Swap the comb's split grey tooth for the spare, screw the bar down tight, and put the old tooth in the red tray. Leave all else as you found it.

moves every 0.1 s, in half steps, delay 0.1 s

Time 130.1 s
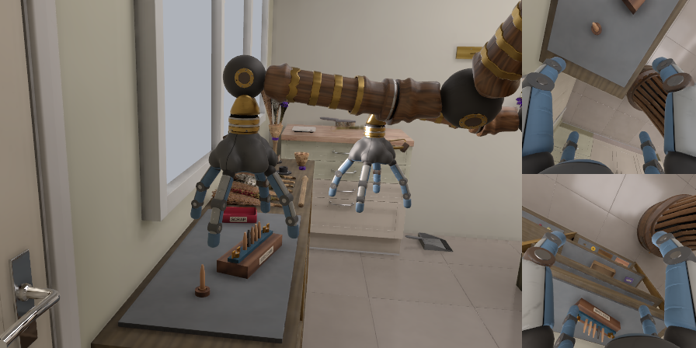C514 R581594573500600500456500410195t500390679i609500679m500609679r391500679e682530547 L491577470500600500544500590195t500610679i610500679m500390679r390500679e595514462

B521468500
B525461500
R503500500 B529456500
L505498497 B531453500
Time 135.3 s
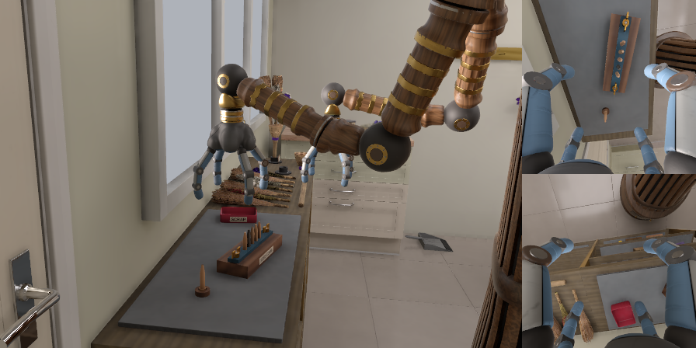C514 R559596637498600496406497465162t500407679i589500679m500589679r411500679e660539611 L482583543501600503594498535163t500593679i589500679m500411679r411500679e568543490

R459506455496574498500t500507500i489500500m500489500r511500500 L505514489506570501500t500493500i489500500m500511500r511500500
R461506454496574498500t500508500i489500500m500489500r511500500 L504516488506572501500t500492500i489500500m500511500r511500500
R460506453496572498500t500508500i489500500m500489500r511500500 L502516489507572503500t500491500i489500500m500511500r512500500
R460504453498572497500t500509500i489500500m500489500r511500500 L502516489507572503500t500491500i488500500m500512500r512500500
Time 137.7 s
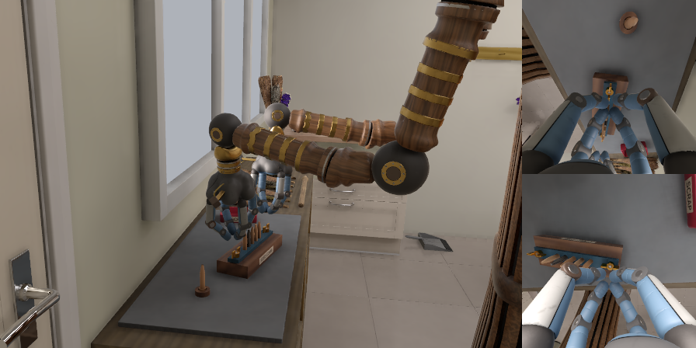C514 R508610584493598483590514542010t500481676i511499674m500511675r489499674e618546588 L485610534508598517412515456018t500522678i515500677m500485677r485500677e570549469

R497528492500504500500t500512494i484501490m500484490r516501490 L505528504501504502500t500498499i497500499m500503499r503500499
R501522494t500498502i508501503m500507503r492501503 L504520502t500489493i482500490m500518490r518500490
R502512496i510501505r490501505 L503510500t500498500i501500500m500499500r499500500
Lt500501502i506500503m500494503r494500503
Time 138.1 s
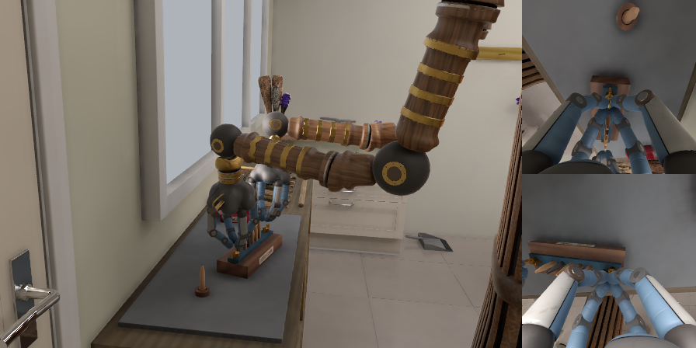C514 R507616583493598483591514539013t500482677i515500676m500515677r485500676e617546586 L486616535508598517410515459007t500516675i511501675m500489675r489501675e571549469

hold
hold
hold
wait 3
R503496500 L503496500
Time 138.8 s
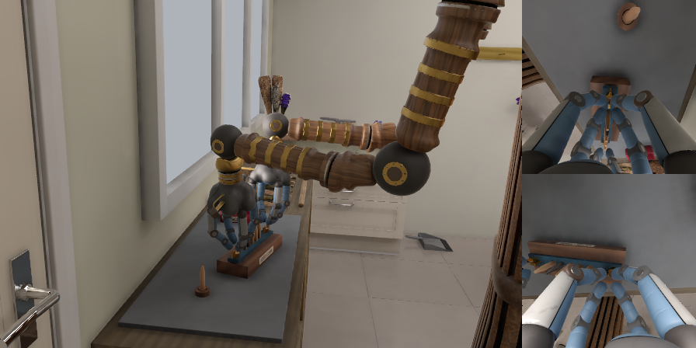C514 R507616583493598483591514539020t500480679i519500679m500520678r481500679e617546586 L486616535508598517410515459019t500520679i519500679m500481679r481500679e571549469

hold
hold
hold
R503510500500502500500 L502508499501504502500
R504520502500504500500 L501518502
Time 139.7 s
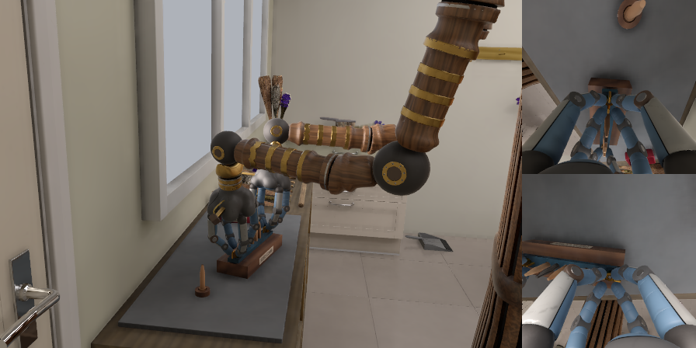C514 R508621583492598482587516547020t500480679i519500679m500520678r481500679e618546586 L486621535508598518413515453020t500520679i519500679m500480679r481500679e571549469

R503498498509406516500t500501500 L502498499494422487500
R503498498507404517500 L502498499492420486500
R503498498507402517500e495490531 L502498499494418485500
R502500499507400517500t500501500 L502498499494416485500m499500499
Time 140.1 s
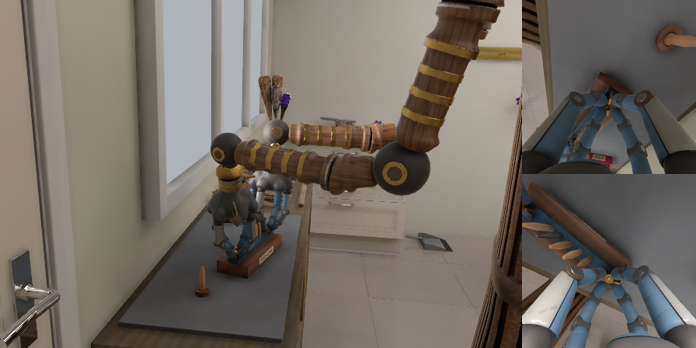C514 R508621583492598483542519589020t500480679i519500679m500520678r481500679e618545588 L486621535508598518449519416020t500520679i519500679m501480679r481500679e571549470

R503498500508400519500 L503498498492416486500
R503498500508400519500e495488535 L502500499492416486500
R503498500507400517500 L502500499494416485500
R503498500507400517500 L502498499494416485500m498501500
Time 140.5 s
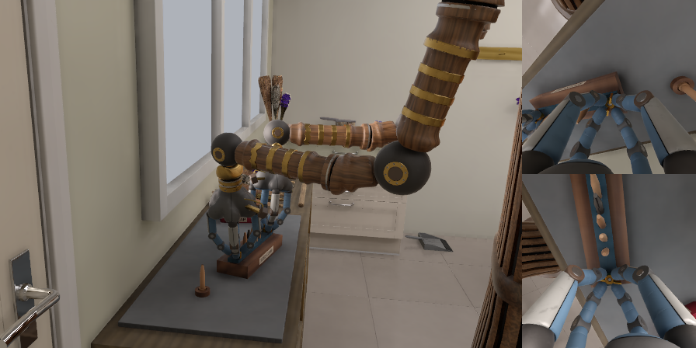C514 R508621583492598483458512590020t500480679i519500679m500520679r481500679e618543597 L486621535507598518520516403021t500520679i519500679m501480678r481500679e571549470

R502498499508398519500e490480546 L502498499493416483500
R502498499508396519500t500501499 L502498499493414483500
R501498502508396519500 L502498499492414486500
R502498499508394519500m501499500e483470553 L502498499492412486500
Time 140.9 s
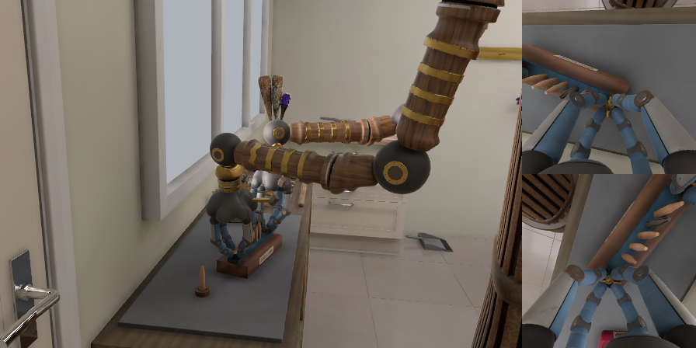C514 R508622583492598483406498534020t500480679i519500679m499520679r481500679e617539606 L486621535508598518576506435021t500520679i519500679m500480679r481500679e572549471

R502498499508394519500 L502498499493412483500e500498514
R502498499508394519500m502498500 L502500499493412483500
R502498499508394519500 L502500499494412485500
R502498499508396519500e474458550 L502498499492412486500m500501500
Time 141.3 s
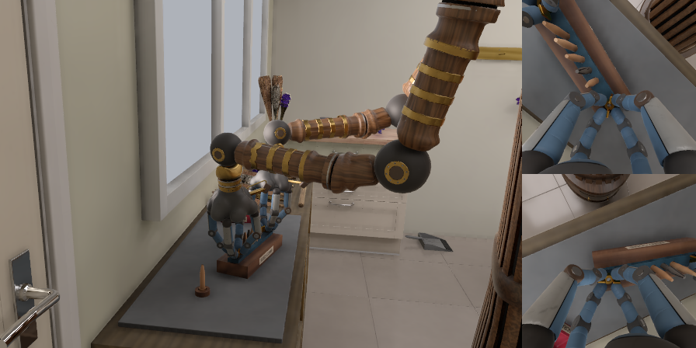C514 R508622583491598483412485456020t500481678i519500679m499520679r481500679e614532617 L486621535508598518600493496020t500520679i519500679m499480679r481500679e572549472

R502498499508396519500 L503498498492412486500t500499500
R502496499508394519500 L502498499494412485500
R503496498510394518500 L502498499493412483500
R503498498510394518500 L500498497493412483500
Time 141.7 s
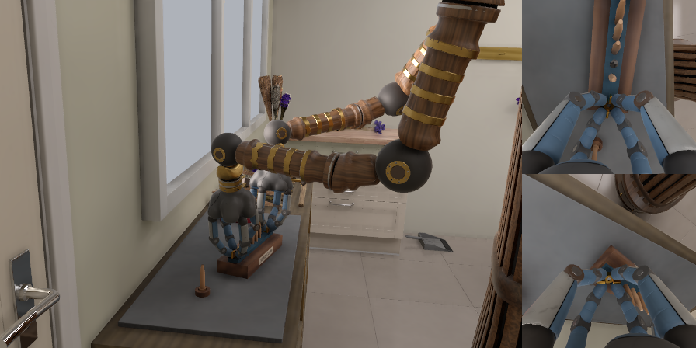C514 R508622584491598483473481406019t500481678i519500679m500520679r481500679e609523627 L486621535508598518579483559020t500520679i519500679m500480679r481500679e573548473

R502498499507394517500m502499499 L502498499492412486500
R502498499507398517500t500500501e464454532 L502498499492414486500
R502498499508400519500 L502498499494416485500
R502498499508400519500 L502498499494416485500
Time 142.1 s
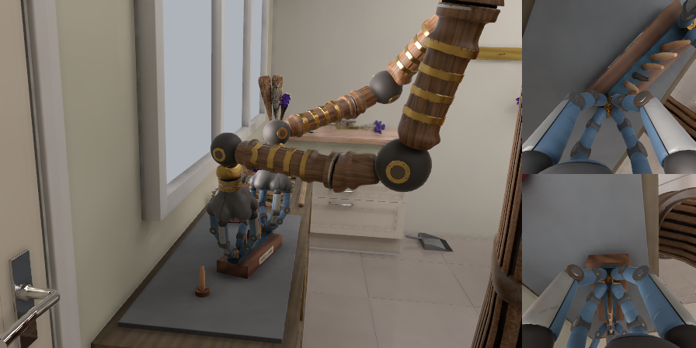C514 R508622583492598483550489414019t500480679i519500679m500520679r481500679e602514634 L486621535508598517524481595020t500520679i519500679m500480679r481500679e573549474

R502498499507398517500m502499499 L502498499492416486500
R502498499507398517500t500500499 L502498499492416486500
R502498499508400519500m502499499 L502498499494416485500e501496516
R502498499508400519500 L502498496494416485500
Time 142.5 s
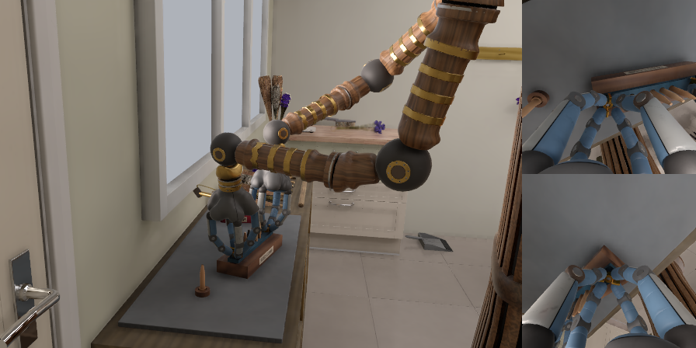C514 R508622584492598482596503474019t500480679i519500679m500519678r481500679e597505638 L486621535508598518460487591020t500519679i519500679m501480679r481500679e574548476

R500496497509404516500 L503500498492420486500
R500496497505438511500e473474504 L502500499494448492500m498502499
R502498499501478504500m501500500
L500498497500498500500
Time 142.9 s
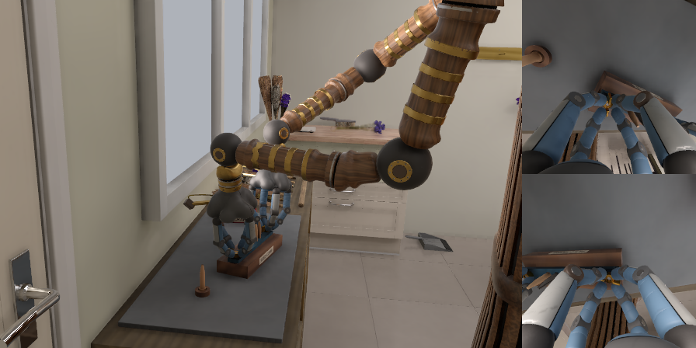C514 R508622583492598483595513529020t500480679i519500679m501520678r481500679e592500640 L486621535508598518422495563020t500519679i520500679m501480679r481500679e575548477

R503498498500500500500
R503498498500502500500m501500501 L502498499500502500500t500501500
R502494499499514498500 L502494499502514503500
R500488497498528494500m500500501 L502488499503528505500
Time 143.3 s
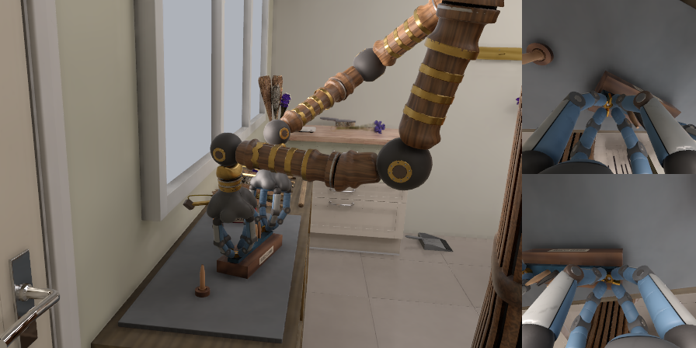C514 R508621584492598482595513528020t500480679i519500679m501520679r481500679e593500640 L486621535508598517423495564020t500520679i520500679m500480679r481500679e575548476

R502474496497534492500t500501500 L503474498502534506500
R500464497498538494500m499500500 L502464496503538508500
R502472499496558491500 L502474496505558511500t500499500m500499500
R503490498492582486500 L502490499508582514500m501499500
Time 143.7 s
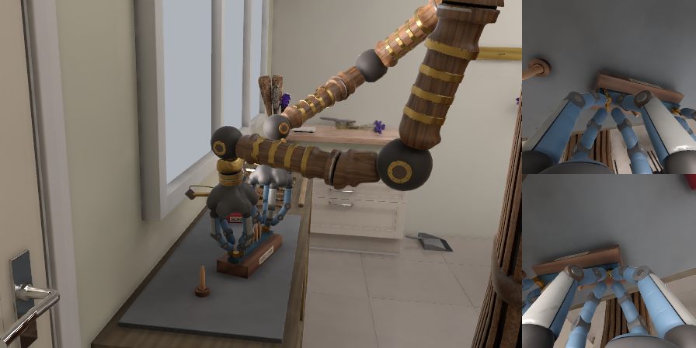C514 R508616584492598483600508499019t500481679i519500679m501520679r481500679e596501641 L486615535507598518445489583019t500520679i520500679m499481678r481500679e575549475

R500500497493594483500e519536482 L502498499509594516500
R499500498493596483500 L500500497507596517500
R502498499493596483500 L500500497507596517500
R503498498493596483500 L502498499509596516500
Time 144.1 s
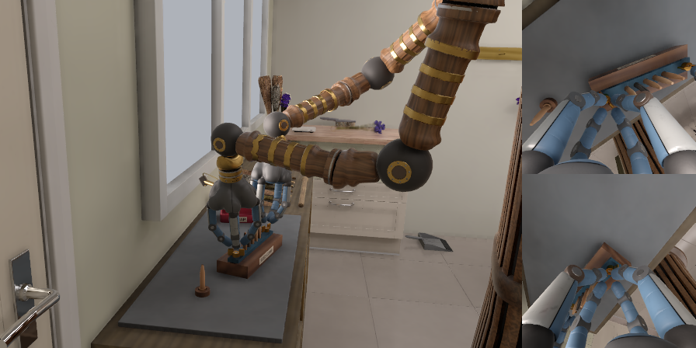C514 R508616583492598482576494435019t500481679i519500679m500520679r481500679e602510638 L486615535507598517514482597019t500519679i520500679m500481678r481500679e574549474

R503498498493596483500e519536475 L502498499509596516500
R502500496493594483500 L500498497508594519500
R500500497493594483500 L502498499508594519500
R500500497493596483500 L502498496509596516500
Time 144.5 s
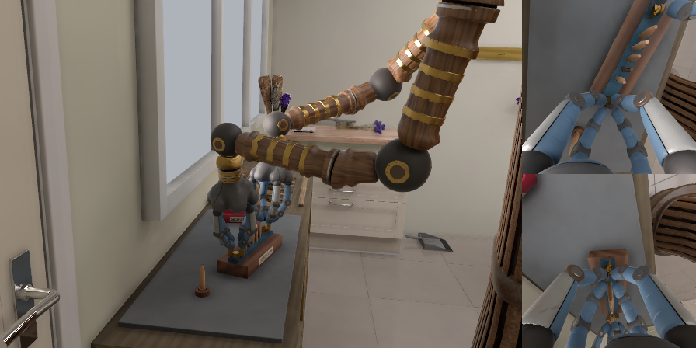C514 R508615583492598482512483402019t500481679i519500679m500520679r481500679e607518632 L486615535507598518577483562019t500519679i520500679m500481678r481500679e573549473

R502498499493596483500 L500500497509596516500
R502498499493596483500e516536464 L502500499507596517500
R500500497494596485500 L502498499507596517500
R500500497494596485500 L502498499507596517500
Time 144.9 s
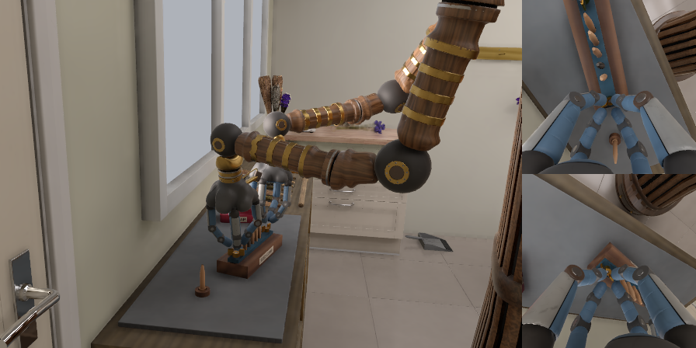C514 R508615584492598482441481421019t500481679i519500679m500520679r481500679e612527623 L486615535508598517600493493019t500519679i520500679m500481678r481500679e572549472

R502498496493596483500e512532458 L500498497510596518500
R503498498493594483500 L503498498509594516500
R502500499493592483500 L502500496507592517500
R500500497494592485500 L502500499507592517500
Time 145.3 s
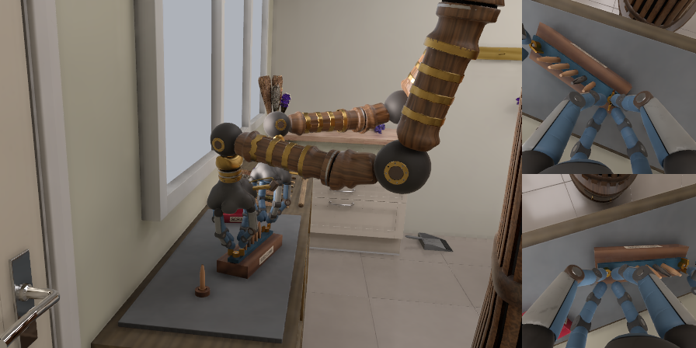C514 R508615583492598482405487473019t500481679i519500679m500520679r481500679e615533616 L486615535508598518576506436019t500519679i520500679m500481678r481500679e572549471

R500498497494592485500e503522459 L500498497507592517500
R503498498494592485500 L502498499509592516500
R504500499493590483500 L502498499509592516500
R502500496493590483500e498516462 L502498499507592517500
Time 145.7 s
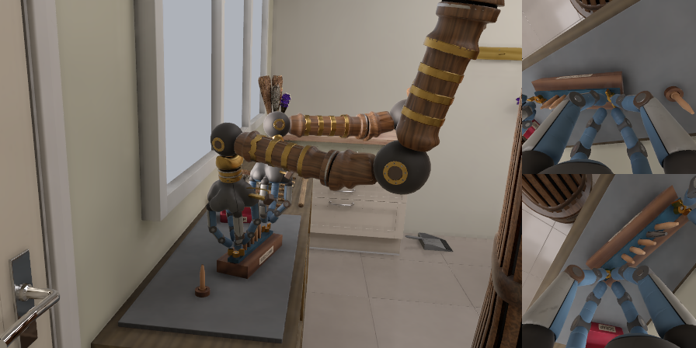C514 R508615583492598482413502549019t500481679i519500679m500520679r481500679e618540603 L486615535508598518507517402019t500519679i520500679m500481678r481500679e571549470

R502498499494592485500 L502498499507590517500
R502498499494592485500 L502500499507590517500
R502498499495580486500e496506476 L502498499508582514500
R500500497496554491500 L502498499505556511500
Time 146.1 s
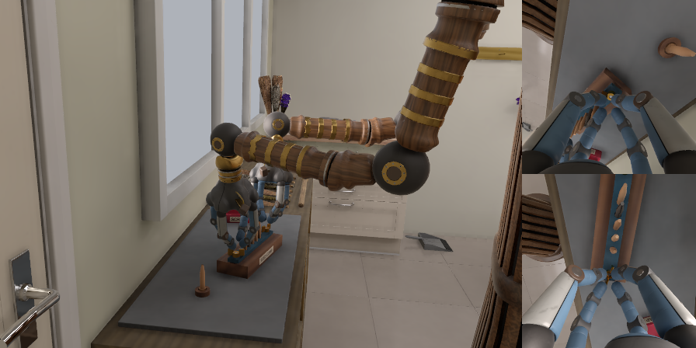C514 R508615583492598482465514593019t500481679i519500679m500520679r481500679e618543595 L486615535508598517441519422019t500519679i520500679m500481678r481500679e570549469

R502498499499530496500 L502498499502528506500
L503500498501510502500
R502498499500502500500 L502498499
hold
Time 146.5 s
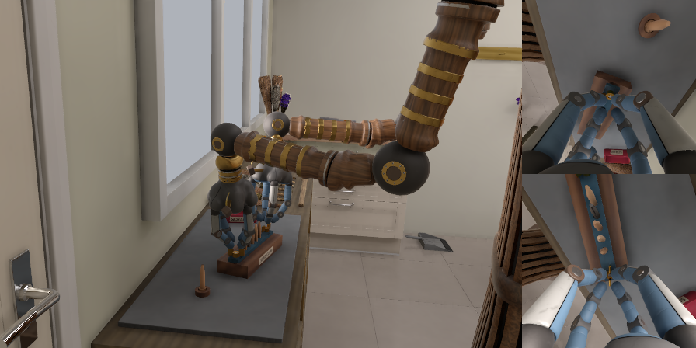C514 R508615583492598483485516598019t500481679i519500679m500520679r481500679e618544594 L486615535508598518426518435019t500519679i520500679m500481678r481500679e571549469

hold
R502510499501494502500 L502510499
R500522500501490502500 L502522496
R500526500501488502500 L502526496498496501500
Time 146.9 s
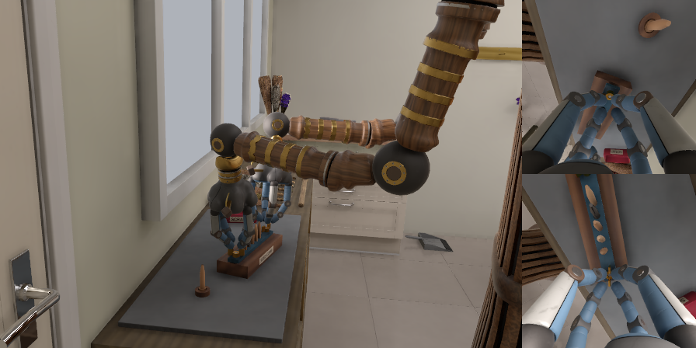C514 R508617583492598483482516597019t500481679i519500679m500520679r481500679e618543594 L486617535508598518426518435019t500519679i520500679m500481678r481500679e570549469

R502522499502480503500 L502524499499486498500
R502512496504452509500e493492522 L503512500497454492500
R502502499506424515500e492486535 L502502499494422487500
R503498500507410517500 L503498498492408486500
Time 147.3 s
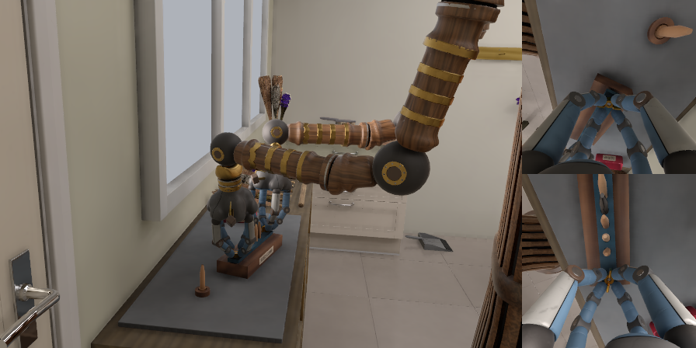C514 R507621583492598483455512589019t500481679i520501679m500520679r480499679e617542598 L486621535508598518445519419019t500519679i520500679m500481678r480499679e571549469

R502498499507406517500 L502498499493406483500e502498513
R502498499506406515500r500502500 L502500499493406483500
R500498500506408515500i500499500e484474548 L502500499493406483500
R502498499507408517500 L500500497493406483500r501502499
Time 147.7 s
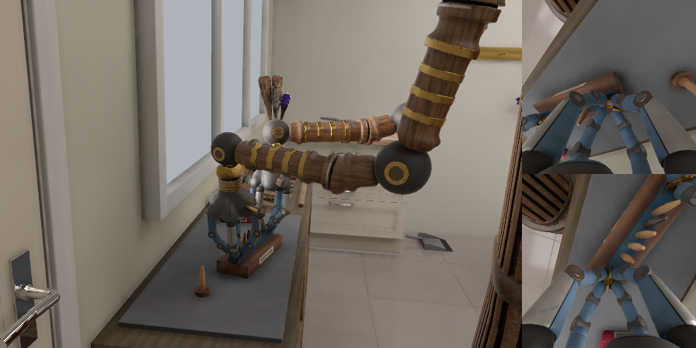C514 R507621583492598482408500538019t500481679i520501679m500520679r480499679e616538607 L486621535507598518514517402019t500519679i520501679m500481678r480499679e572549471

R502498499507406517500 L502498499493406483500
R502498499509406516500r500503500e480468548 L503498498493406483500
R502496499509406516500 L503498498493406483500i499499499
R502496499506408515500r501503499 L500498497493406483500r501502499
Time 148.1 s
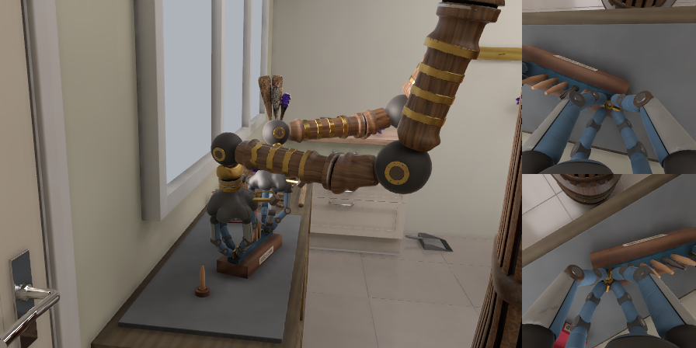C514 R507621583492598484406487468019t500481679i520500679m500520679r480499679e613532616 L486621535507598518576506436019t500519679i520500679m500481678r480499679e572549471

R502498499506408515500 L502498499493406483500r501502500
R502498499506406515500i499499499e474462543 L502498499493406483500
R503498498507406517500 L502498499493406483500
R502498499507408517500 L502498499493406483500
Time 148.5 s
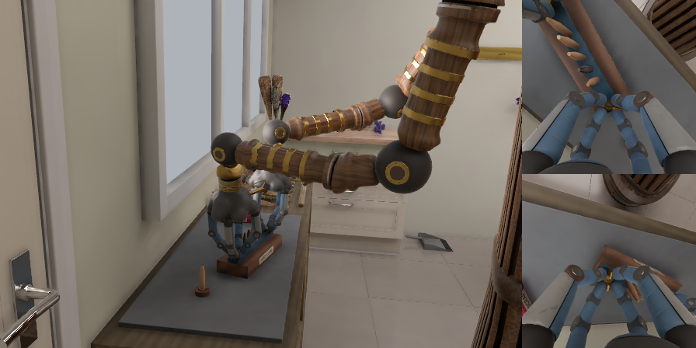C514 R507621583492598483444482419019t500481679i520500679m500520679r479500679e610527623 L486621535507598518600494493019t500519679i520500679m500481678r480500679e573549472

R502498499506408515500 L500498497493406483500
R500496497506406515500r502501500e467456530 L500498497493406483500r501501499
R500496497507406517500 L502500499491406484500
R502498499507408517500i499499500 L502500499491406484500i500498500
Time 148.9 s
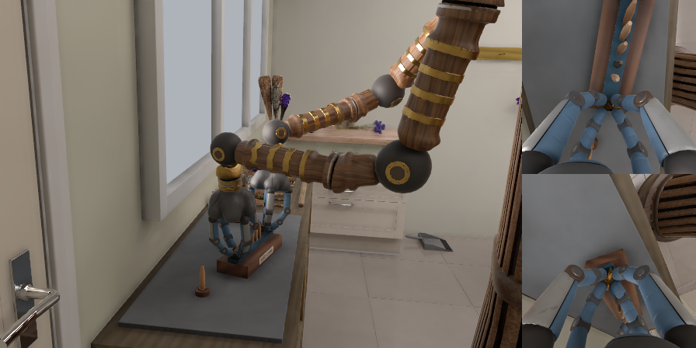C514 R507621583492598483521485403019t500481679i520500678m500520679r480501679e604516632 L486621535508598518572482567019t500519679i520501679m500481678r480501679e573548473

R502498499507408517500 L500498497493406483500
R502498499507406517500r502500499 L500498497494406485500
R503498498507406517500e464460518 L502498499494406485500
R502498499509408516500 L503498498493406483500r501500500
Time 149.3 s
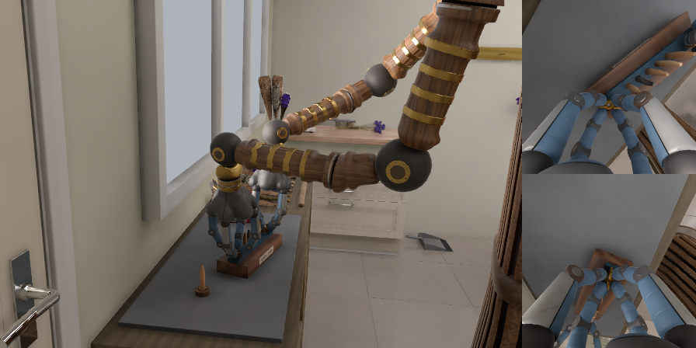C514 R507621583492598482580496441019t500481679i520500679m500520679r480501679e598508637 L486621535507598518508482598019t500519679i520500679m500481678r480501679e574549474

R502498499509408516500i499499500 L502498496493406483500e501496519
R500498497506406515500 L502498499491406484500
R502498499506406515500 L503498500491406484500i499499500
R502494499504442509500 L500496497495440489500
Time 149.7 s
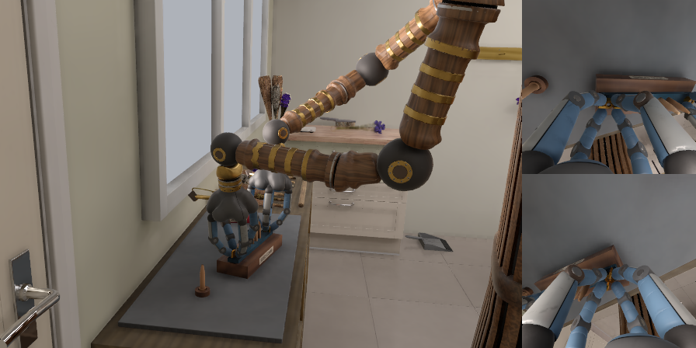C514 R507621583492598483599509507019t500481679i520500679m500520679r481500679e592501639 L486621535507598518440490579019t500519679i520500679m500481678r480500679e575548476

R502490499501496502500 L502492499500494500500r501501499
R502478499498528497500 L502480496503528505500
R503464498497534495500r500501499 L502466496502536506500i499500500
R502468496496550491500i501500500r499500500 L502468499504552509500i500501500
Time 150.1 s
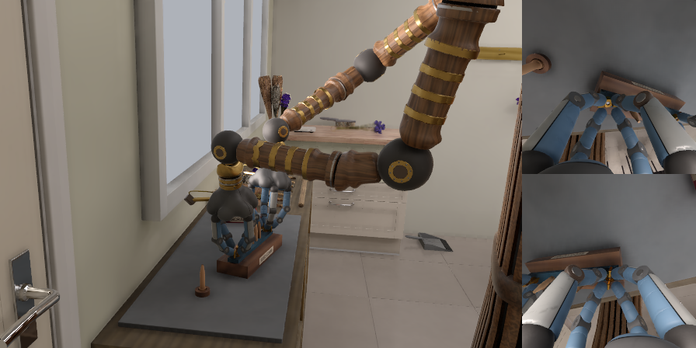C514 R507618584492598483599510510019t500481679i519499679m500520679r481501679e594500641 L486618535507598518437491577019t500519679i519499679m500481678r481501678e575548475

R500486497494576485500i501501500e513520494 L502484499506576513500r499499501
R500498497493592483500e517532486 L500496497506590515500
R502500499493596483500 L502500499507594517500
R502498499493596483500 L502500499509596516500
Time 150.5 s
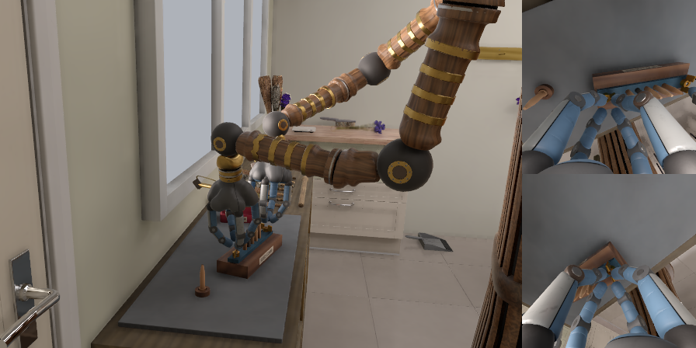C514 R507615583492598483593500462019t500481679i520500679m500520679r481501678e597504640 L486615535507598517481484597019t500519679i519500679m500481678r480500679e574549475

R502498499493596483500 L502498496509596516500
R502498496493596483500e520538476 L500498497510596518500
R502500496494596485500 L502498499508596519500
R500500497494596485500 L502498499507596517500
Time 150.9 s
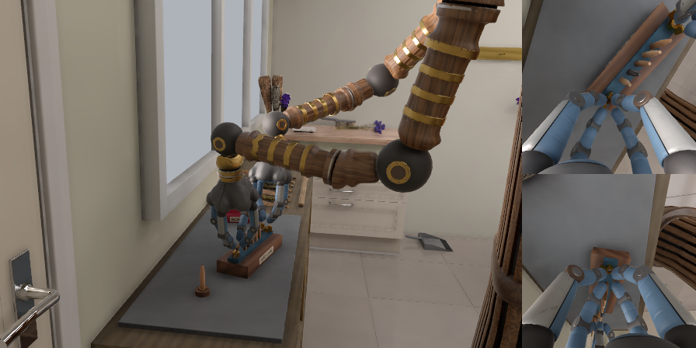C514 R507615584492598482534486407019t500481679i520500679m500520679r481500678e605515634 L486615535507598518560481577019t500519679i519500679m500481678r480500679e573549473

R500500497493596483500e517536469 L500500497507596517500
R502498499493594483500 L500500497507596517500
R502498499493594483500 L502500496507596517500
R502500496493596483500 L503498498509596516500
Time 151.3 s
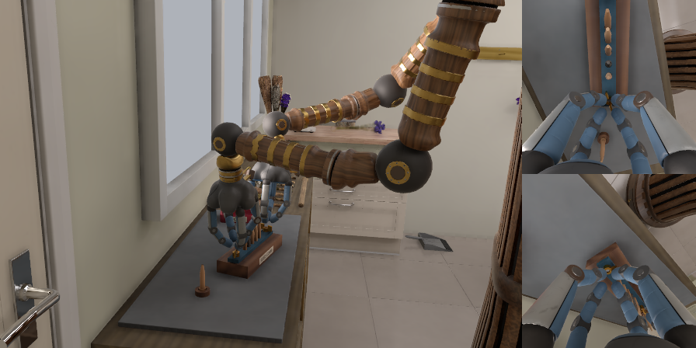C514 R507615583492598482462480410019t500481679i520500679m500520679r481500678e610524627 L486615535507598517598490516019t500519679i519500679m500481678r480500679e573549472

R502500496493596483500e511536460 L502498499509594516500
R503498498493594483500 L502498499507592517500
R502498499494592485500 L500500497507592517500
R500500497494590485500 L502500499507592517500
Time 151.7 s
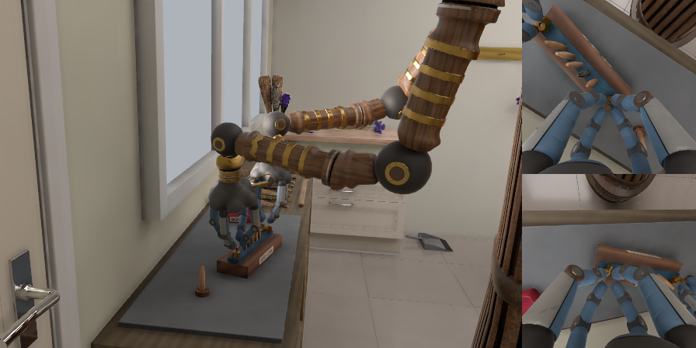C514 R507615583492598482410485459019t500481679i520500679m500520679r481500678e614532618 L486615535507598518585503447019t500519679i519500679m500481678r480500679e572549471

R500500497494590485500e503524459 L502498499507592517500
R502498499494592485500 L500498497507592517500
R502498499493592483500 L500498497506592515500
R503500498493590483500e499520460 L502498499506592515500
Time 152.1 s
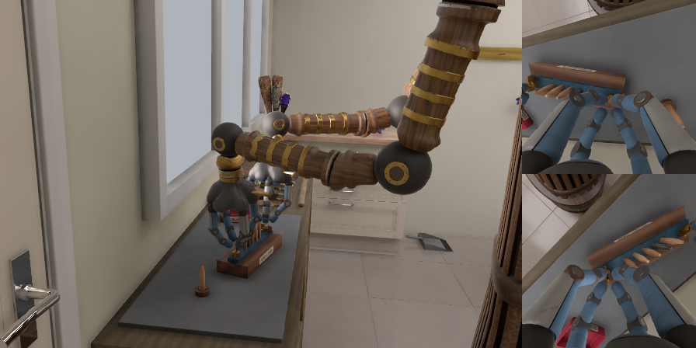C514 R507615583492598482404497527019t500481679i520500679m500520679r481500678e616538608 L486615535507598518529515406019t500519679i519500679m500481678r480500679e571549470

R503500498496590483500 L502498499509592516500
R502498499494592485500 L502500499509590516500
R502498496494592485500e499512467 L503498498507590517500
R503498498494588485500 L503498498507588517500
